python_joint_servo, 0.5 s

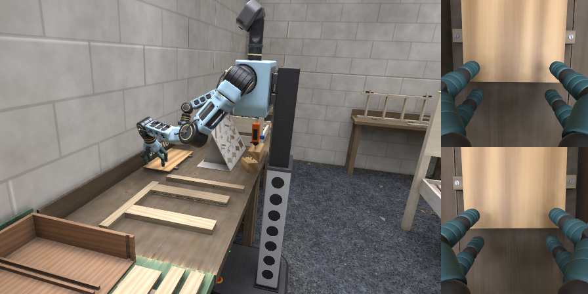R joints 61 50 -90 69 106 -57 9, 506 -276 839, 0 39 -92, 100 -2 0, 75, tips 19 -46 131, 19 46 131, -19 46 131, -19 -46 131. L joints 32 10 -34 69 45 -82 24, 511 56 840, -1 -38 -92, -100 2 0, 76, tips 19 46 131, 19 -46 131, -19 -46 131, -19 46 131. Torso joints 795. Base. Camera -140 1317 1376, 23 -92 -31, -97 -26 4
right.servo_j([1.064, 0.880, -1.568, 1.198, 1.846, -0.989, 0.151])
right.gripper.move(0.075)
right.move_thumb(0.019, -0.046, 0.131)
right.move_index(0.019, 0.046, 0.131)
right.move_middle(-0.019, 0.046, 0.131)
right.move_ring(-0.019, -0.046, 0.131)
left.servo_j([0.553, 0.171, -0.589, 1.196, 0.782, -1.427, 0.425])
left.gripper.move(0.076)
left.move_thumb(0.019, 0.046, 0.131)
left.move_index(0.019, -0.046, 0.131)
left.move_middle(-0.019, -0.046, 0.131)
left.move_ring(-0.019, 0.046, 0.131)
torso.move(0.795)
base.move(0.000, 0.000, 0.000)

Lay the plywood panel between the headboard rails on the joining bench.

right.servo_j([0.996, 0.798, -1.555, 1.078, 1.851, -0.944, 0.091])
left.servo_j([0.552, 0.128, -0.604, 1.062, 0.765, -1.325, 0.367])
left.move_thumb(0.019, 0.046, 0.130)
left.move_ring(-0.019, 0.047, 0.131)
